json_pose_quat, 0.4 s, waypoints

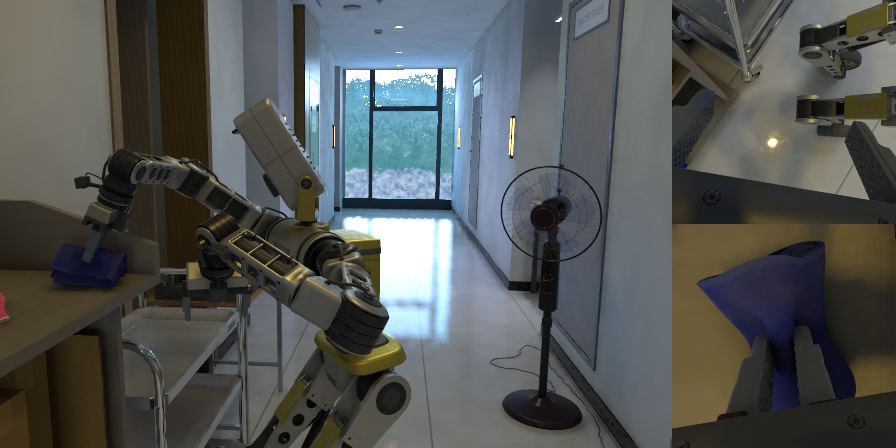R 531 -13 1067, 39 -18 -90, -42 -91 0, 17. L 309 190 974, -7 -54 -84, -99 14 -1, 99. Base. Camera 513 1248 1312, -40 -91 -15, -92 40 0
{"right": {"position": [0.531, -0.013, 1.067], "rotation": [0.047, 0.953, -0.209, 0.213], "gripper": 0.017}, "left": {"position": [0.309, 0.190, 0.974], "rotation": [0.211, 0.628, -0.724, 0.189], "gripper": 0.099}, "base": [0.000, 0.000, 0.000]}

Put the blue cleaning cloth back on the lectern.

{"right": {"position": [0.533, -0.014, 1.026], "rotation": [0.047, 0.952, -0.214, 0.214], "gripper": 0.030}}
